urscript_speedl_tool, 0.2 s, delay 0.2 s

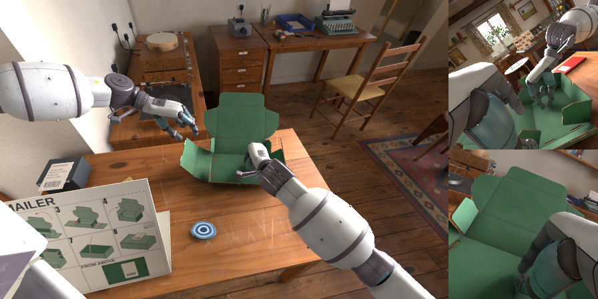R 92 633 488, -20 93 31, 11 -29 95, 0, tips 21 47 152, 24 72 155, 8 54 93. L -136 500 519, 40 91 -2, -91 40 3, 27, tips 21 -25 153, 22 -91 155, 8 -54 93. Base. Head 29 48. Camera 1439, 0 75 66, 100 0 0

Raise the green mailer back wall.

speedl(in_tool([0.000, 0.000, 0.000, 0.00, 0.00, 0.00]), a=5) # right
rq_move(200) # right
set_thumb([0.000, 0.000, 0.000]) # right
set_index([0.000, 0.000, 0.000]) # right
set_middle([0.000, 0.000, 0.000]) # right
speedl(in_tool([-0.050, -0.103, 0.127, -0.33, -0.04, 0.03]), a=5) # left
rq_move(196) # left
set_thumb([0.000, 0.000, 0.000]) # left
set_index([0.000, 0.000, 0.000]) # left
set_middle([0.000, 0.000, 0.000]) # left
set_base([0.000, 0.000, 0.00])
set_head([0.00, 0.00])
